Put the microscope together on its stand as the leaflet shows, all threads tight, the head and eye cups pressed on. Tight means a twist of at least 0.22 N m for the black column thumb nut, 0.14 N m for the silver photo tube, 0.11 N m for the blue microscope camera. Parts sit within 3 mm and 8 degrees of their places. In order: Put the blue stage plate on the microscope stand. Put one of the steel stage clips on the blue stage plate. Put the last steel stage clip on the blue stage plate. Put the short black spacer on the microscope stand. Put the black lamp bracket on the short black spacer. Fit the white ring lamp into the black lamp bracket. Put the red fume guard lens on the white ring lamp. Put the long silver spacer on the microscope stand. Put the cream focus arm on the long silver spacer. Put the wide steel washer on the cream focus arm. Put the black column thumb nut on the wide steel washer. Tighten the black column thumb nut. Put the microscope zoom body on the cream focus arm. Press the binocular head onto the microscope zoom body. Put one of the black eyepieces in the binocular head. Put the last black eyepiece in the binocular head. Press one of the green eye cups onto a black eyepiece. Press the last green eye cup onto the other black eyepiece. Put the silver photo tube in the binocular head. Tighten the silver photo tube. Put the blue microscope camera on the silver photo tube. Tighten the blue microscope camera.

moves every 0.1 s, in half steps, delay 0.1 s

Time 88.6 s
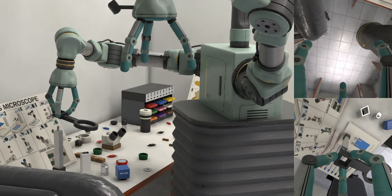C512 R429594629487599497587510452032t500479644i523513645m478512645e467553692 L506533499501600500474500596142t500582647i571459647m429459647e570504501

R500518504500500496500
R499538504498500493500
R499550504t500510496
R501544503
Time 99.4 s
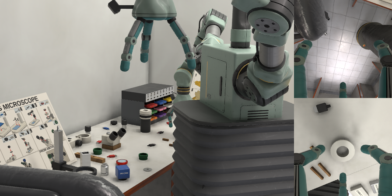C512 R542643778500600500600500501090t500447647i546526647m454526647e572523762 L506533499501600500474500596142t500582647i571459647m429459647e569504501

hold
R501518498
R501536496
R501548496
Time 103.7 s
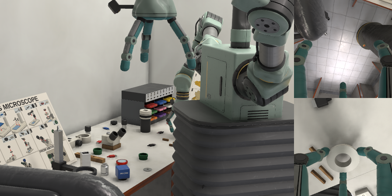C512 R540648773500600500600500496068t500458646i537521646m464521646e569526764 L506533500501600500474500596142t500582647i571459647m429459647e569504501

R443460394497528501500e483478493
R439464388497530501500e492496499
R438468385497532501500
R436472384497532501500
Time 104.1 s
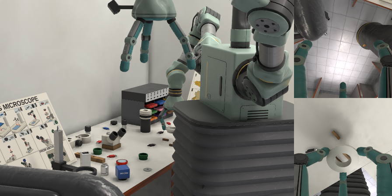C512 R530641754499600499598501480068t500458646i537521646m464521646e565521762 L506533499501600500474500596142t500582647i571459647m429459647e569504501

R437474383497532501500i483488495
R437476381496530500500
R440478386496528500500
R457484419497522501500
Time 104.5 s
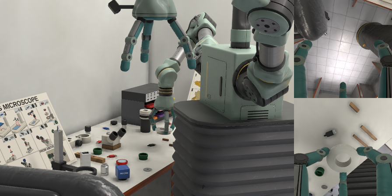C512 R518637733498600498592500461068t500458646i537521646m465521646e561528765 L506533499501600500473500596142t500582647i571459647m429459647e569504501

R477492459
R495496490
hold
hold
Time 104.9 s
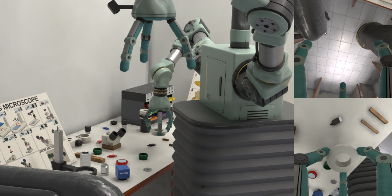C512 R513635725498600497589501454068t500458646i537521646m465521646e555534767 L506533499501600500474500596142t500582647i571459647m429459647e569504501

hold
R491498490498502499500
R490498487
hold
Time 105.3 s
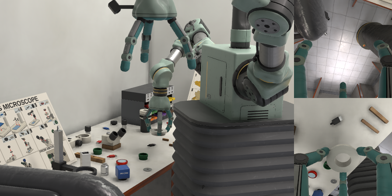C512 R513635724498600497589500454068t500458646i537521646m465521646e554534767 L506533499501600500473500596142t500582647i571459647m429459647e569504501

hold
hold
R494496489498504499500
R492496486
hold
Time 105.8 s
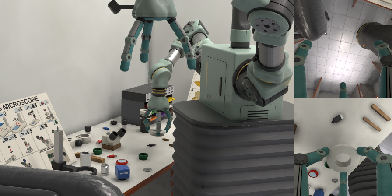C512 R512635723498600496588500453068t500458646i537521646m465521646e553536767 L506533499501600500474500596142t500582647i571459647m429459647e569504501

R499498497
hold
hold
R494496489500502500500
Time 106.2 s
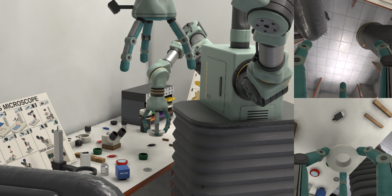C512 R511635722499600496588499452068t500458646i537521646m465521646e551537767 L506533499501600500474500596142t500582647i571459647m429459647e569504501

R492496488
hold
R499498497
hold
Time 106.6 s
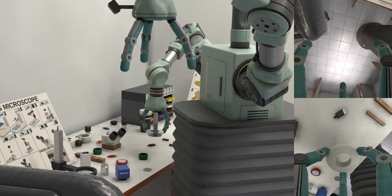C512 R509635720499600496587499451068t500458646i537521646m465521646e550538768 L506533499501600500474500596142t500582647i571459647m429459647e569504501

hold
hold
R492498488498504499500
hold
R494498489
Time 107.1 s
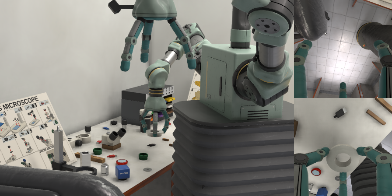C512 R509635719499600495587499450068t500458646i537521646m465521646e549539768 L506533499501600500474500596142t500582647i571459647m429459647e569504501

hold
hold
hold
R484496481500504500500
R464494460500508500500
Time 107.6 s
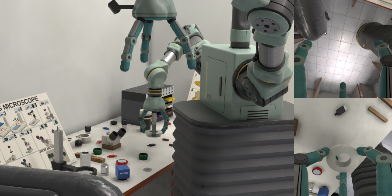C512 R508635719499600495586498450068t500458646i537521646m465521646e548540768 L506533499501600500474500596142t500582647i571459647m429459647e569504501

R436490438500514500500
R419486427500518500500
R407482418499520502500
R405480413499522502500
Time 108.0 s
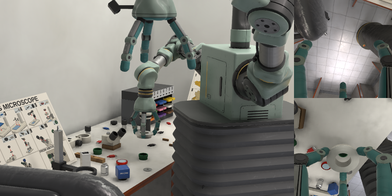C512 R496634708499600495582498442068t500458646i537521646m465521646e536551767 L506533499501600500474500596142t500582647i571459647m429459647e569504501

R404478411499522502500
R405478409499522502500
R410480407499522502500e381570425
R416480402500522500500e383552415
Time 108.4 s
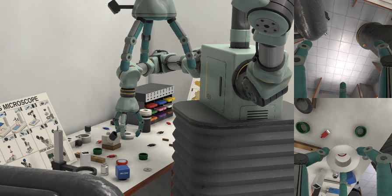C512 R479630692497600495573498432068t500458646i537521646m465521646e515568759 L506533499501600500474500596142t500582647i571459647m429459647e570504501

R419480399500522500500
R421480394499520502500
R427482390499520502500
R436482384497520501500
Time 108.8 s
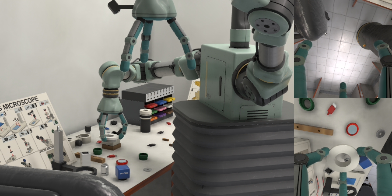C512 R464627673497600495563498423068t500458646i537521646m465521646e495576743 L506533499501600500474500596142t500582647i571459647m429459647e570504501

R446484380497522501500
R457486375497520501500
R468490374
R475492372499506502500
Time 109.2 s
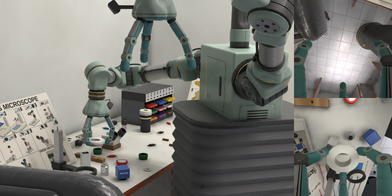C512 R454625651496600494553497415068t500458646i537521646m465521646e480579723 L506533499501600500474500596142t500582647i571459647m429459647e570504501

R482496370e450496375
R487498370e458490376
R495504382e469492387
R503510400e480494404
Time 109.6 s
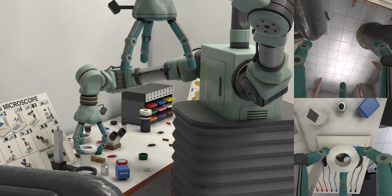C512 R451625628496600494552497414068t500458646i537521646m465521646e471579701 L506533499501600500474500596142t500582647i571459647m429459647e570504501

R505516427e488496431
R506520451e495502453
R503514475
hold
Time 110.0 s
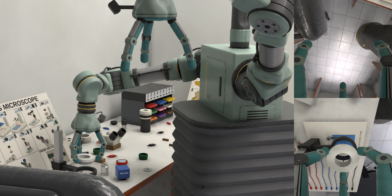C512 R451628614496600494552498414068t500458646i537521646m465521646e468578687 L506533499501600500474500596142t500582647i571459647m429459647e570504501

Rm515489496
hold
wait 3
R500496504
hold
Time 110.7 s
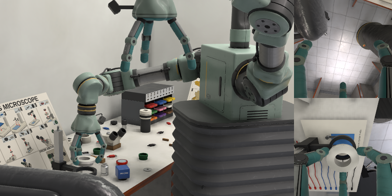C512 R451629614495600494552497414068t500458646i537521646m465520646e468578686 L506533499501600500474500596142t500582647i571459647m429459647e570504501

R500496504
hold
hold
R501512503
R501526503
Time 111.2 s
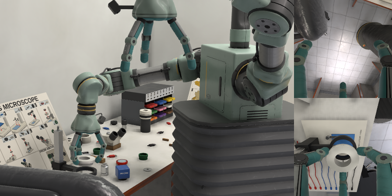C512 R451629614495600494552497414068t500458646i537521646m465520646e468578686 L506533499501600500474500596142t500582647i571459647m429459647e570504501

R503534503
R501528503
R503518503
R503510503
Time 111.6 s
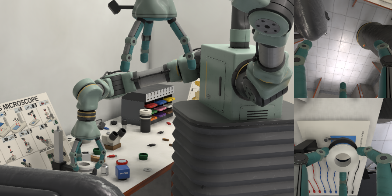C512 R451634614495600494552497414068t500458646i537521646m465520646e469582686 L506533499501600500474500596142t500582647i571459647m429459647e570504501

R506504507
R505500509
R506500511501500498500
R505500510503500499500
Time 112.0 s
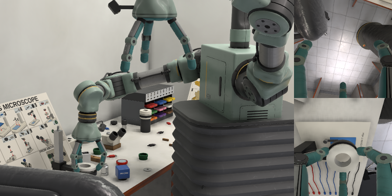C512 R452636615495600494552497414068t500458646i537521646m465520646e470583687 L506533499501600500474500596142t500582647i571459647m429459647e570504501

R502500505506500496500
R501500503509500495500
R500500500511500494500
R500502500510500495500
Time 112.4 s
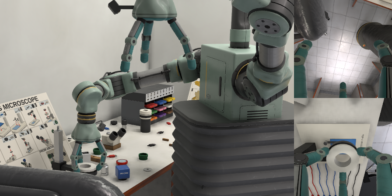C512 R452636615498600498552499414068t500458646i536521646m464520646e469582686 L506533499501600500473500596142t500582647i571459647m429459647e570504501

R499506497
R500508500503500499500
R500508500
R501506503i484487495m516491496
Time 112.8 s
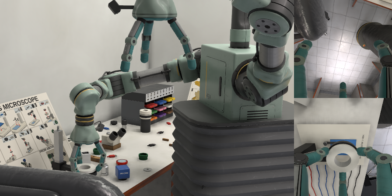C512 R451637615499600501552501414068t500458646i536521646m464520646e469581683 L506533499501600500474500596142t500582647i571459647m429459647e570504501

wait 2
Rt500507499i491494498m508496499
Rt500501500i499500500m500500501
Rt500499500i501501500m499501500
R501500503t500497500i502501500m498501500
R501478503t500496500i503502500m497502500
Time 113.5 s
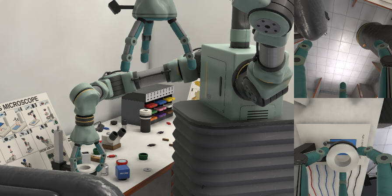C512 R451637615499600501552501414070t500456646i538522646m464521646e469581683 L506533499501600500474500596142t500582647i571459647m429459647e570504501

R503452508t500502500i497499500m502499501
R512434535t500509499i490494499m510495499
R524434570t500515498i483490497m517491497
R537448603t500502500i499499500m501499500
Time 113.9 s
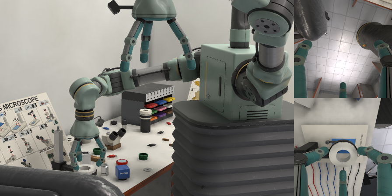C512 R452631616499600502552502414068t500457646i536521646m465520646e468577684 L506533499501600500474500596142t500582647i571459647m429459647e570504501

R544462616t500501501i499500501m500500501
R548478624t500497501i505503502m494503502
R549488627m497502501
R550498629
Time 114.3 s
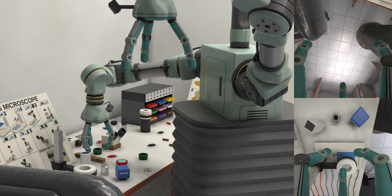C512 R459624635499600501552502414057t500462646i531518646m469518646e471573704 L506533499501600500474500596142t500582647i571459647m429459647e570504501

R553506628
R551518627499502497500
R549528627
R547542622
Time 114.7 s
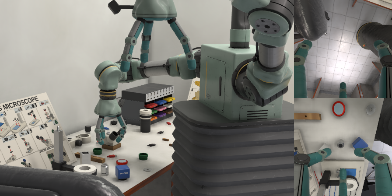C512 R467625658499600501552501414059t500462646i532519647m467519647e481573726 L506533499501600500473500596142t500582647i571459647m429459647e570504501

R544552612500500500500
R537560592
R529562569
R519558544
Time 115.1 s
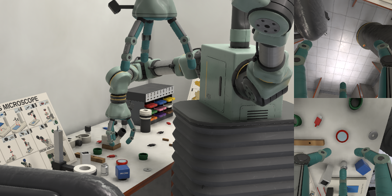C512 R475634679500600500551500414060t500462646i532519647m467519647e497574745 L506533499501600500474500596142t500582647i571459647m429459647e570504501

R511550526
R506530513
hold
hold
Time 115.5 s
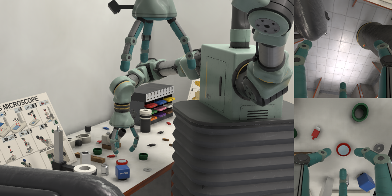C512 R477643685500600501551501414060t500462646i532519647m467519647e503576749 L506533499501600500474500596142t500582647i571459647m429459647e570504501

hold
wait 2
R501498498
R501498496
hold
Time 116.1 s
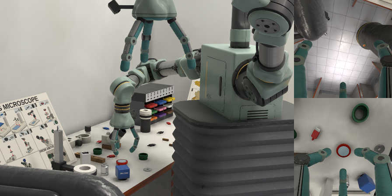C512 R477644685500600501551501414060t500462646i532519647m467519647e503576750 L506533499501600500474500596142t500582647i571459647m429459647e570504501

hold
hold
R502518501
R502540501
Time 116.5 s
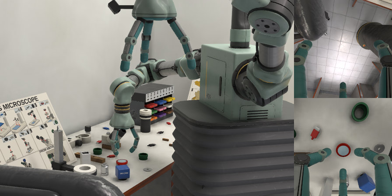C512 R477644684500600501551501414060t500462646i532519647m467519647e503576749 L506533499501600500474500596142t500582647i571459647m429459647e570504501

R503552499
R503546499498502499500i499500500
R500536500t500503500i495497499m505497499
R502528501i497498500m503498500
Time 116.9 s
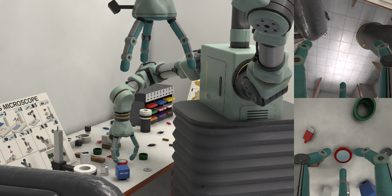C512 R477652684500600500551500414059t500462646i532519647m467519647e503580748 L506533499501600500474500596142t500582647i571459647m429459647e570504501

Rt500504500i497498500m503498500
R502504501i497498500m503498500
Rt500507499i491495498m508495498
R502496501t500504500i496498500m504498500
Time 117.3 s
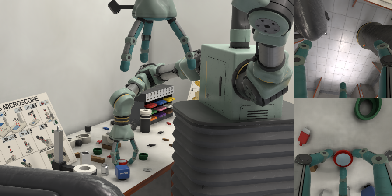C512 R477655684500600500550500414050t500466646i528516646m472516646e503582748 L506533499501600500474500596142t500582647i571459647m429459647e570504501

Rt500504500i496498500m503498500
Rt500501500i498499500m502499500
Rt500506498i491495497m509495497
R502496501t500511496i485491493m515492494
Rt500512496i485491493m515491493
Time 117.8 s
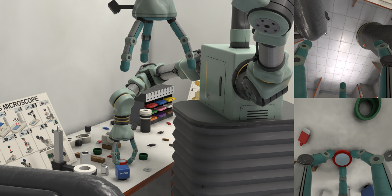C512 R477655684500600500550500414042t500469646i524514646m475514646e503582748 L506533499501600500474500596142t500582647i571459647m429459647e570504501

hold
R502494501
R502488501m514492494
R500478500
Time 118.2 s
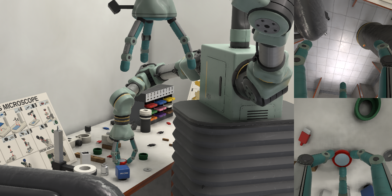C512 R477655684500600500550500414040t500470646i523513646m476514645e503582748 L506533499501600500474500596142t500582647i571459647m429459647e570504501

R501472498
R501478498
R502488501
hold
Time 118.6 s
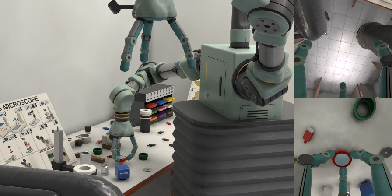C512 R477651684500600500550500414040t500470646i523513646m476514646e503580749 L506533499501600500474500596142t500582647i571459647m429459647e570504501

hold
hold
R497480490
R494462478499500502500
R485442451497498503500
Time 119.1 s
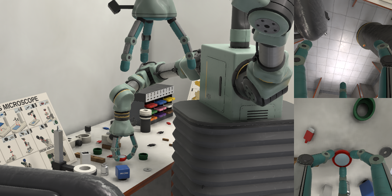C512 R477650684500600500550500413040t500470646i523513646m476514645e503580749 L506533499501600500474500596142t500582647i571459647m429459647e570504501

R478436431496498505500
R469436410496498505500
R465438398496500505500
R463446393494500504500
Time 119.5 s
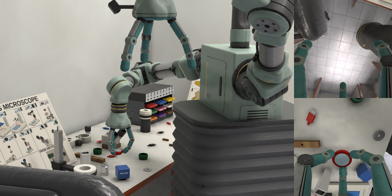C512 R473640673498600498551499414040t500470646i523513646m476514645e495579742 L506533499501600500474500596142t500582647i571459647m429459647e570504501

R463450391493500506500
R461458392493498506500
R460460390493498506500
R458464389
